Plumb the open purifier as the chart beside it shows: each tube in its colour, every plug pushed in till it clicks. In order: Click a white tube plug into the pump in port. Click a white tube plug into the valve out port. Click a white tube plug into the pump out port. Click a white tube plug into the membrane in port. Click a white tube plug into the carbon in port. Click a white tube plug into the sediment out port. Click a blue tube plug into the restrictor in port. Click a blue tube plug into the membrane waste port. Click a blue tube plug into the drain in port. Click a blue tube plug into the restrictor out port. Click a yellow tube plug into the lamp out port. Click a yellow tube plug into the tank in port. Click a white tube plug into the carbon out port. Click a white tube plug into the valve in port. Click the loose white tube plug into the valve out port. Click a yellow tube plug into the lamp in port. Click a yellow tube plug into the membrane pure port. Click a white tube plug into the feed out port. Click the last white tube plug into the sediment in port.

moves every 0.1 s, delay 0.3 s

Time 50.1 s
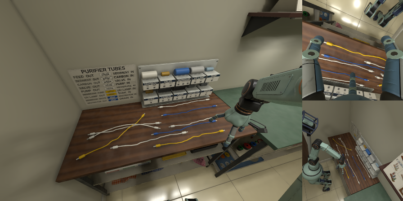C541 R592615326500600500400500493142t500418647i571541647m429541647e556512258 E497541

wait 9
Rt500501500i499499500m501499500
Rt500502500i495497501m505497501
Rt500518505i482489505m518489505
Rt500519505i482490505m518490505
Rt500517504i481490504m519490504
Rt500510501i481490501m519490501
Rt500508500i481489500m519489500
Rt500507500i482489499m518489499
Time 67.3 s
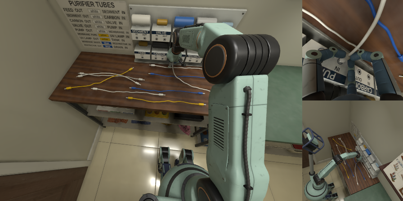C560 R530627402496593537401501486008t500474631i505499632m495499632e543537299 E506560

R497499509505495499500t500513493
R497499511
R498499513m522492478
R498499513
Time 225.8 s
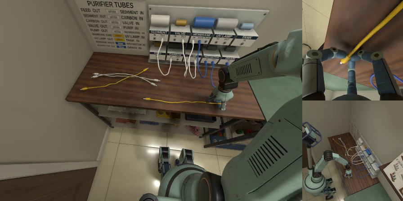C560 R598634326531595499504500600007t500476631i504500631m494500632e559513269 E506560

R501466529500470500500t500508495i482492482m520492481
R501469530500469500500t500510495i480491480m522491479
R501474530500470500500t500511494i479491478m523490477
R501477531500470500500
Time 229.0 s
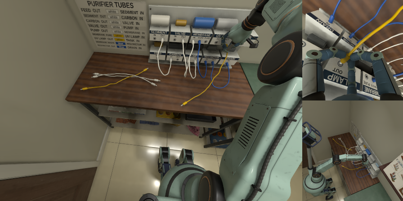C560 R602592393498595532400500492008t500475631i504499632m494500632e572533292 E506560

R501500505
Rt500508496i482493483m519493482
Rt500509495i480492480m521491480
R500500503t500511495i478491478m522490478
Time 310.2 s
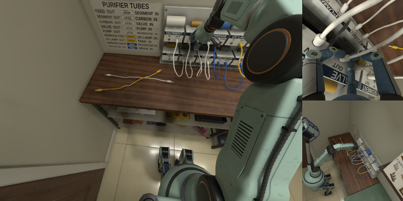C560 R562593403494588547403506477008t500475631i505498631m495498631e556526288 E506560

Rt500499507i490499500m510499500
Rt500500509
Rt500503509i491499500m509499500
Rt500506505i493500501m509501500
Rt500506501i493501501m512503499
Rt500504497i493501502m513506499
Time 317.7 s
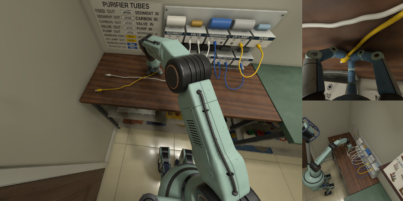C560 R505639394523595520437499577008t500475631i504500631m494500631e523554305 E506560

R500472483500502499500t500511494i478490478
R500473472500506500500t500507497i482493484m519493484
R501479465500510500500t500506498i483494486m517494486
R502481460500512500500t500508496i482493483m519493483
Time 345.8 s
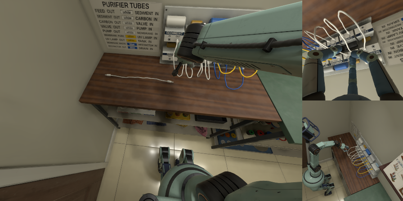C560 R533580361519568571450444567019t500462646i505501644m493504646e551503243 E506560

R468527512480519508500
R480539514481516505500
R493549515483513503500
R502553514486510501500
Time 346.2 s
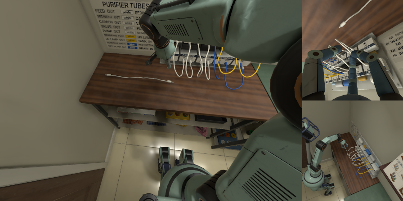C560 R515589364528588540482464592019t500462646i505501644m493504646e538511266 E506560

R509552513489508500500
R515547510491507499500
R520541508493506499500
R525531504496504499500
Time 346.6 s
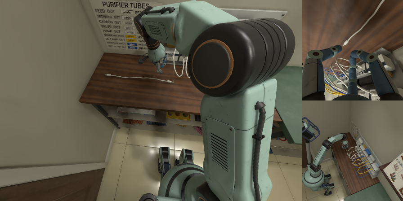C560 R510608369529595510503489599019t500462646i505501644m493504646e529528287 E506560

R523521501499502499500
R513509500
hold
R500500500500500500500
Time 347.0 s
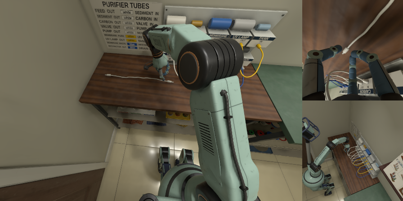C560 R518626372531595496512500599019t500462646i505501644m493504646e529539297 E506560

hold
R503503500500501500500t500499495i498501488m504498487
R511513499500504500500
R515520499500505500500t500500495m503498489
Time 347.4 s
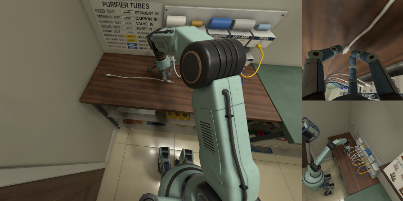C560 R521629372531595496513500599019t500462646i505501644m493504646e530539298 E506560

R512519499500504500500t500503494
R507516499500503500500t500504495
R502513500t500503495
R500510500t500503496
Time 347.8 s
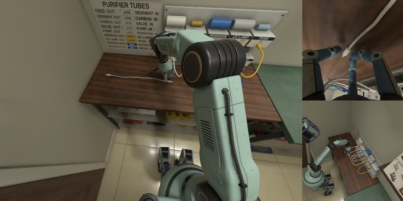C560 R526634372531595494518500598018t500462641i506500634m494504636e531541299 E506560

R500508500t500503497
R500507500t500504498
Rt500504500
Rt500503500
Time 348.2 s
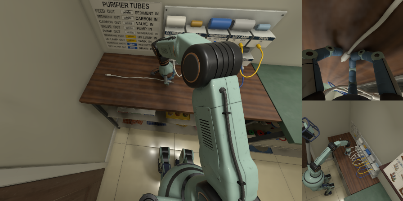C560 R527639372531595494520500598015t500467634i505500633m493503635e532543301 E506560

hold
Rt500498501i498501499m505498496
Rt500505498i489496491m514493488
Rt500512494i482492482m521489479
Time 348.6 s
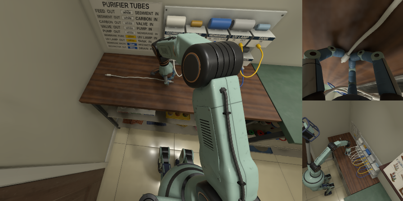C560 R526639372530595495520499598012t500471633i504500632m493503635e532543301 E506560

Rt500516492i478491478m525488475
Rt500513493m523489477
Rt500512494m523489478
hold
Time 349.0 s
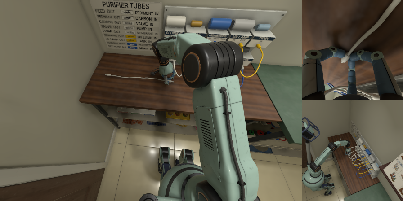C560 R526639372530595495520499598009t500474632i504499631m494501632e532543301 E506560

hold
R496496500i478492478
R492487502498497499500
R489484504497486500500t500510495i479492480m521490480
R489487504495475500500t500506498i483494486m517493486
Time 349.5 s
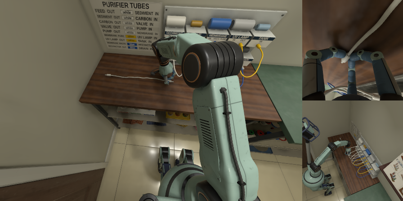C560 R526639372530595495520499598008t500474631i504499632m494501632e532542301 E506560

R489491505494471500500i484495487m516493487
R488493506494471500500t500508496i482494484m518492484
R488494506494470500500t500510495i480493482m520491481
R489494506494470499500t500512494i478492479m521490479
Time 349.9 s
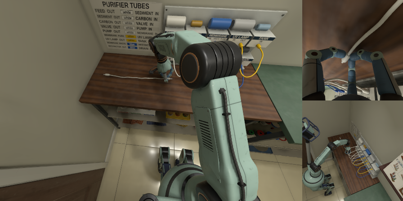C560 R522634373531595497500504600008t500474632i505499632m495500632e530542300 E506560

R491494508494469498500t500512493i478491477m522490477
R493496510494470498500
R495497513494470497500t500512494
R497498515493470495500t500511495
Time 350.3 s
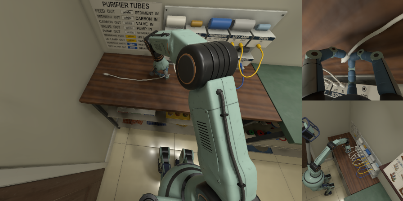C560 R518631376532595502457513589008t500474632i505499632m495500632e528542299 E506560

R499498516494470494500i477491477
R500499516495470494500
R502499514495470493500
R504499515496470492500
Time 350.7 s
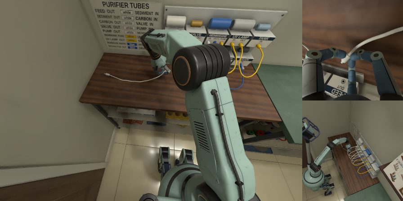C560 R515629382535594508423523560007t500475631i505499632m495501632e526544300 E506560

R511500519498471494500
R519501522499474496500
R524501519500483497500
R523501512500492498500
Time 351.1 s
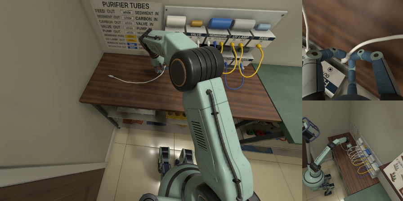C560 R516629388539591518408535519007t500475631i505499632m495501632e525546301 E506560

R515501506t500509496i479492480m521490480
R505500502500499500500t500505498i483494485m517492485
hold
hold
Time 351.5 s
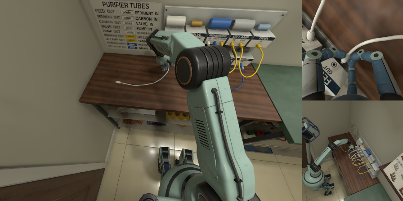C560 R525629397537589527408540493007t500475631i505499632m495501632e529546302 E506560

Rt500506498
hold
hold
R501499501
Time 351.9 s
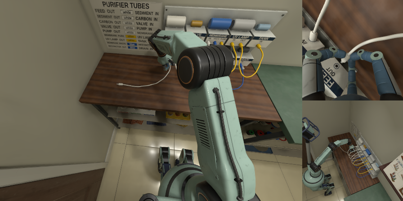C560 R526629397537589527409540493008t500474631i505499632m495500632e530546302 E506560

R501497502501500501500
R501496503
R501495503
R501496503501500500500
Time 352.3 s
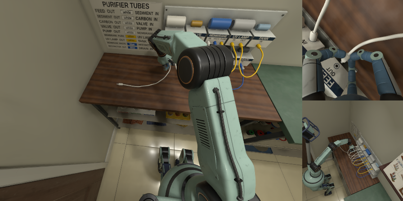C560 R526629397537589527409540493008t500474631i505499632m495500632e530546302 E506560

R501496504501500501500
R501497504
R500499504
R500502505
